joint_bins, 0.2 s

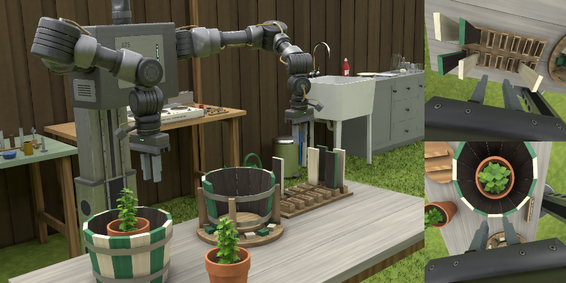R joints 102 40 -118 117 -67 -1 -105, 460 -280 277, 1 0 -100, -100 0 -1, 30. L joints 99 60 -122 100 -65 -1 -63, 464 473 231, 0 2 -100, -21 -98 -2, 31. Torso joints 894. Base. Camera 1523 -1237 684, -64 73 -22, 76 65 -4

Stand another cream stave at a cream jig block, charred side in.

128 128 128 129 128 128 129 69 125 138 126 96 132 141 94 79 128 128 128 128
